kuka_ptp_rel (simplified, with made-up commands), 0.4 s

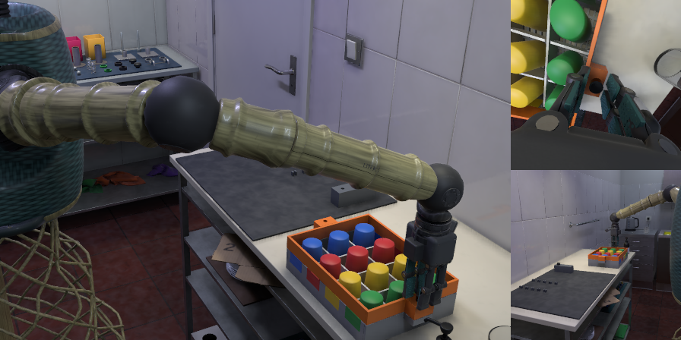R joints 119 55 34 70 -62 -67 -10, 808 -662 106, 0 0 -100, 20 -98 0, 30. Torso joints 688. Base. Camera 227 -1512 841, 25 87 -44, 96 -27 1

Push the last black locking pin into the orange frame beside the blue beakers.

PTP_REL {A1 0.61, A2 -0.01, A3 -0.14, A4 0.03, A5 0.08, A6 -0.47, A7 -0.03}
GRIP(29.5)
